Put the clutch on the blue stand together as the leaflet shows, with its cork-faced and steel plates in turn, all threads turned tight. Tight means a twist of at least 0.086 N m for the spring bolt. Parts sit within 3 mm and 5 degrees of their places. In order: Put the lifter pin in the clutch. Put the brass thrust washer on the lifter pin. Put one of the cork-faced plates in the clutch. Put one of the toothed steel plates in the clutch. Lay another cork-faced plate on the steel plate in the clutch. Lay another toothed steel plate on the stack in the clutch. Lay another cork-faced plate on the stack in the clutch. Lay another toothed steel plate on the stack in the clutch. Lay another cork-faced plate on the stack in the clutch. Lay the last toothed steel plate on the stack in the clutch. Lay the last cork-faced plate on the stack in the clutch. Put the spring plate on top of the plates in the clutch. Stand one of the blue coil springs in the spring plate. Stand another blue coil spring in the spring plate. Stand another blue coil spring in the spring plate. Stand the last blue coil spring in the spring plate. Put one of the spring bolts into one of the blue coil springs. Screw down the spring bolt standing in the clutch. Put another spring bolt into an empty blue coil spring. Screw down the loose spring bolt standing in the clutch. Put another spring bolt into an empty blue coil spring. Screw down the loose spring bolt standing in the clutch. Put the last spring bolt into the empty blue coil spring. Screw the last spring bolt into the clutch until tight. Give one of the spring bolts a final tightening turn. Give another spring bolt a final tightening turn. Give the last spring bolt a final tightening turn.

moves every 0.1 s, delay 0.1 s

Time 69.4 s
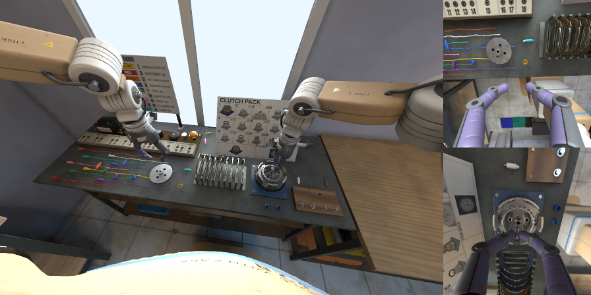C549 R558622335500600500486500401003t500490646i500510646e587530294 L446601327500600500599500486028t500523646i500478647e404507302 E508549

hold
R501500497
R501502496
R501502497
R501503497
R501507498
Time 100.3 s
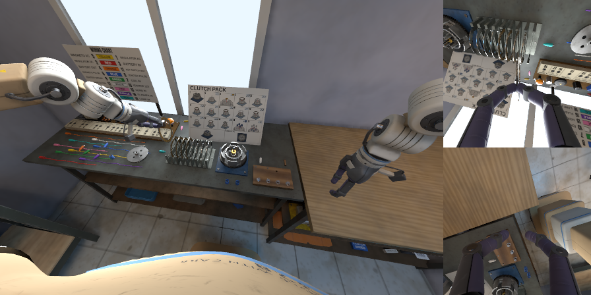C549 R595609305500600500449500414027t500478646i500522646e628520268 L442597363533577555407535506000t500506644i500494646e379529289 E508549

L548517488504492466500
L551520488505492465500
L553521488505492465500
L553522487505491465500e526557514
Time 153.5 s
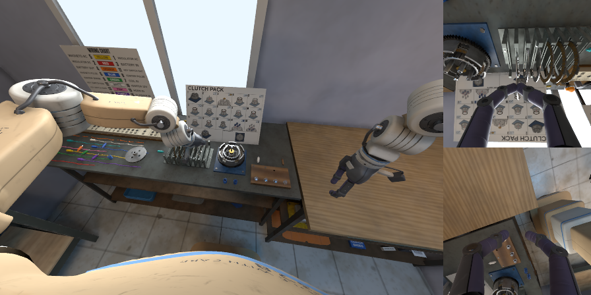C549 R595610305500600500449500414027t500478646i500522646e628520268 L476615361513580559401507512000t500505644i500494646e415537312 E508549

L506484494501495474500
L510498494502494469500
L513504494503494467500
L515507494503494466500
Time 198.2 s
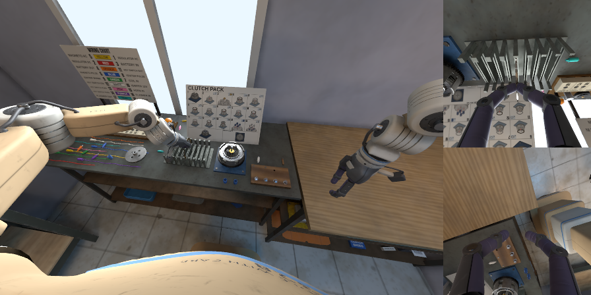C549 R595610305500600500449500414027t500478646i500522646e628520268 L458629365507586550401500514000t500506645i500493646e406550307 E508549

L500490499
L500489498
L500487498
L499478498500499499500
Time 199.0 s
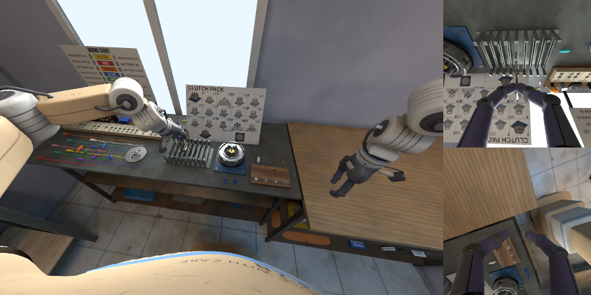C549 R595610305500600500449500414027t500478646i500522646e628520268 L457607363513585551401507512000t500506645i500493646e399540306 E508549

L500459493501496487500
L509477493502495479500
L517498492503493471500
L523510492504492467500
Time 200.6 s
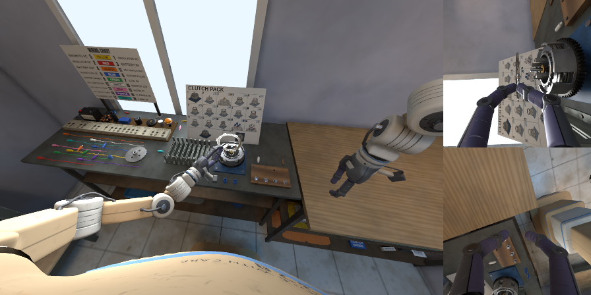C549 R595610305500600500449500414027t500478646i500522646e627520268 L504624353562500578500600500000t500506645i500493646e416598276 E508549

L504523498
L500514498
L499504499
hold
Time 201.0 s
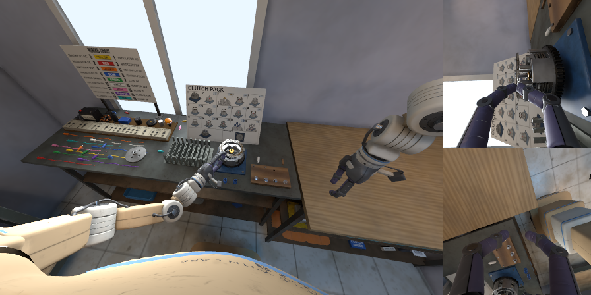C549 R595610305500600500449500414027t500478646i500522646e627520268 L505630353562500579500600500000t500506645i500493646e421600274 E508549

hold
hold
hold
hold
Lt500474483i500542467
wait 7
L499499499501499500500
L499500499501498500500
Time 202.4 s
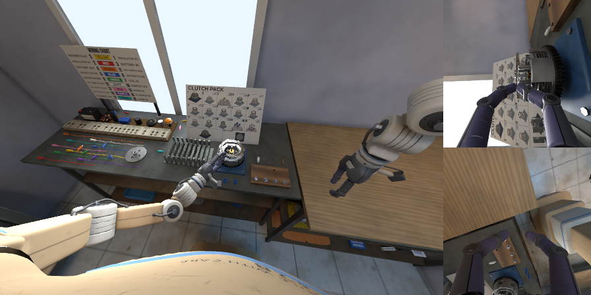C549 R595610305500600500449500414027t500478646i500522646e628520268 L505631353561500579500600500000t500506645i500493646e422600274 E508549

L500503499
L500506499
L499508499
L499507499
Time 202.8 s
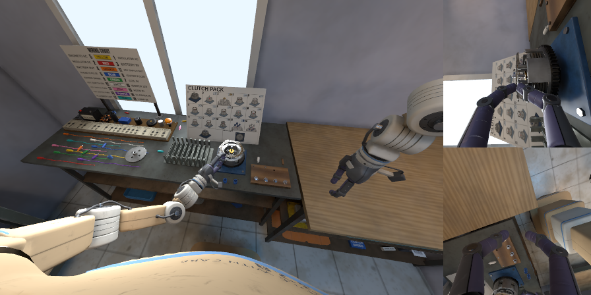C549 R595610305500600500449500414027t500478646i500522646e627520268 L505633353560500580500600501000t500506645i500493646e425601273 E508549

L499505499
L499503499
hold
hold
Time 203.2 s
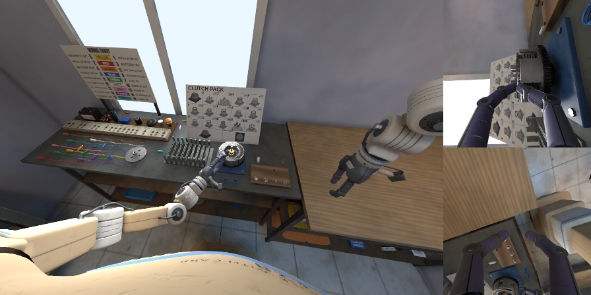C549 R595610305500600500449500414027t500478646i500522646e627520268 L505635353560500580500600500000t500506645i500493646e426602272 E508549

hold
Lt500486493i500524487
L498498498t500499500i500501500
L496498496t500502500i500498500
L494499492t500503500i500497500e495499501
L489499487i500498499
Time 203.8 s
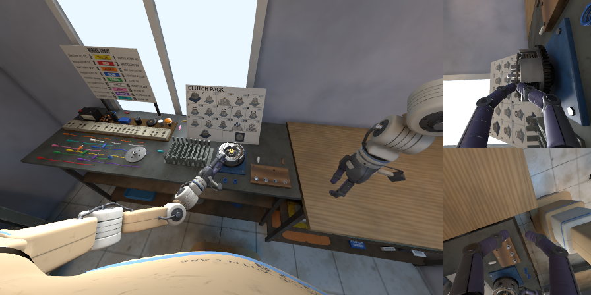C549 R595610305500600500449500414027t500478646i500522646e627520268 L505635352560500580500600500000t500508645i500491647e424602272 E508549

L485498483500500501500t500500499i500501500
L484495486499502507500t500512500i500488500
L483491493499504516500t500514501i500486500
L480486501498506527500
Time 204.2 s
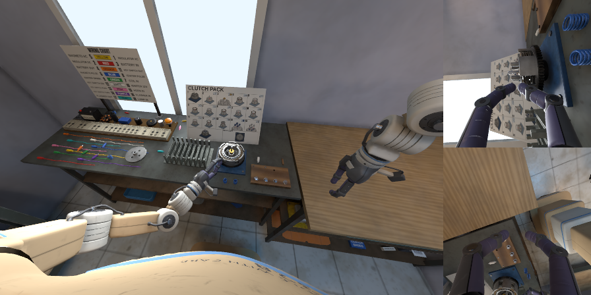C549 R595610306500600500449500414027t500478646i500522646e627520269 L499635346561506579492600499012t500515645i500486647e412598273 E508549

L477482505497508537500t500506501
L476479506496511542500
L477479506496511543500e472446538
L478480504496510541500e487448538
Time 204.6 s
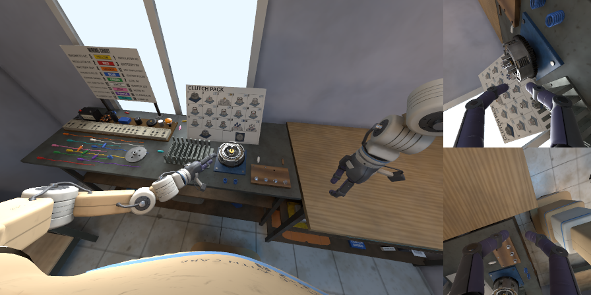C549 R595610306500600500449500414027t500478646i500522646e628520268 L490629348558542570442582499031t500524646i500477646e396579286 E508549

L480482503496509538500e503448542
L480483501496509536500e519444546
L479485500495508535500e534444546
L474482496491507531500e535449537
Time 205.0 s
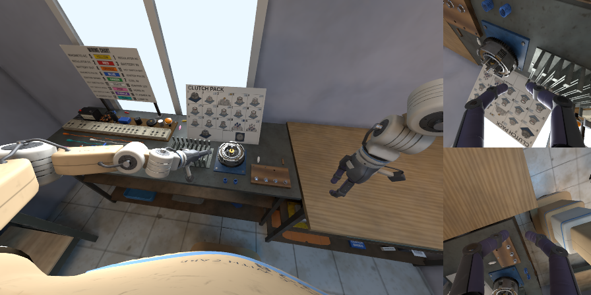C549 R595610305500600500449500414027t500478646i500522646e628520268 L481623348537570561409541507031t500524646i500476646e400558303 E508549

L464480489483506523500e518453521
L458479479476504517500e503452510
L456480471473503514500e497448504
Re500501501 L458481469474503514500e499450501
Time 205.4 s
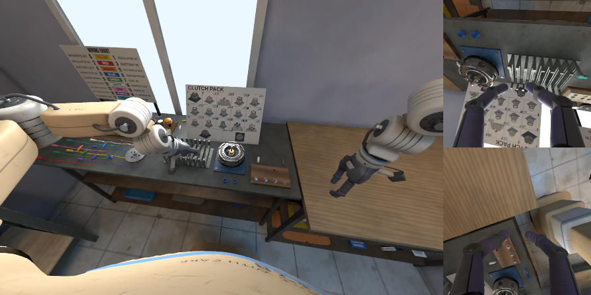C549 R595610305500600500449500414027t500478646i500522646e628520268 L466616341518590539402515510031t500524646i500476646e402538307 E508549

L462483469475503513500e503455499
L468485473478503511500e504463498
L475488479482502508500e505473498
L485492487488501505500e507483500
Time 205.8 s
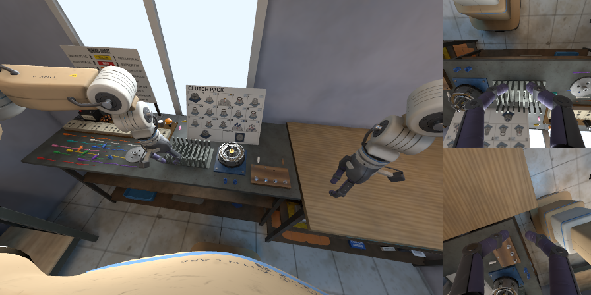C549 R595610305500600500449500414027t500478646i500522646e628520268 L450610329503600508401502512031t500524646i500476646e401523306 E508549

L494495494
L498498498498500501500
hold
hold
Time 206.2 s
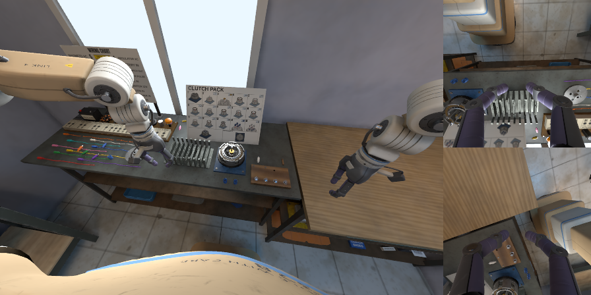C549 R595610305500600500449500414027t500478646i500522646e628520268 L448609326500600501401500513031t500524646i500476646e402521306 E508549

hold
hold
L500499498
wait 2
L500499499
B501504502
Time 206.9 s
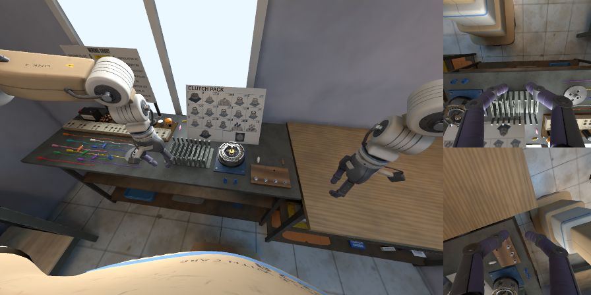C549 R595610305500600500449500414027t500478646i500522646e628520268 L448609326500600500401500513031t500524646i500476646e402521306 E508549

B502510504
B503518506
B504526508
B505534511
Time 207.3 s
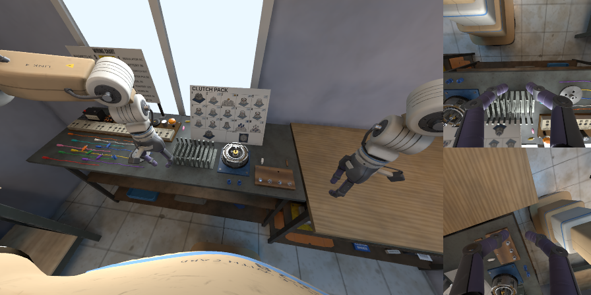C549 R594610306500600500449500414027t500478646i500522646e626520269 L447609326500600500401500513031t500524646i500476646e401521306 E508549

B506541513
B508549516
B509553517
B509558519
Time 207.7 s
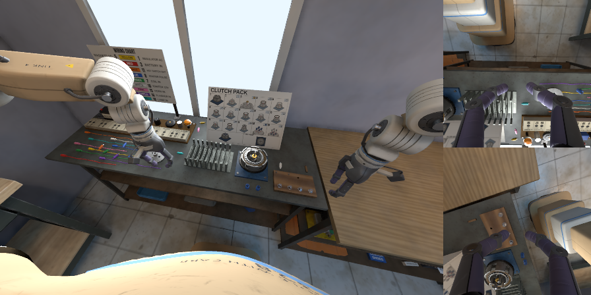C549 R595610305500600500449500414027t500478646i500522646e627520268 L448609326500600500401500513031t500524646i500476646e402521306 E508549

B510564521
L498499498 B510566522
B510570523
B510571523
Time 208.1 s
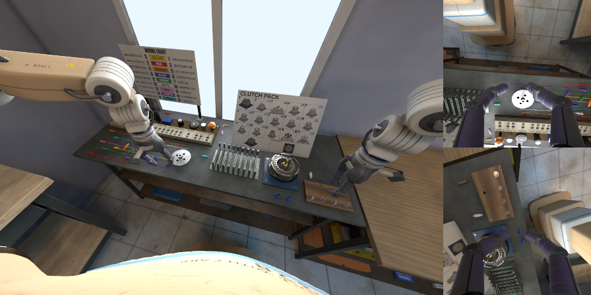C549 R595610305500600500449500414027t500478646i500522646e627520268 L448609326500600500401500513031t500524646i500476646e402521306 E508549

B511571522
B511572523
B511570523
B510567522
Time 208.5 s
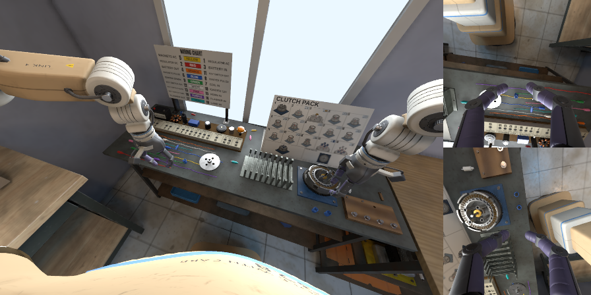C549 R595610305500600500449500414027t500478646i500522646e628520268 L448609326500600500401500513031t500524646i500476646e403521305 E508549

B510564521
B509560519
B508556518
B507549516
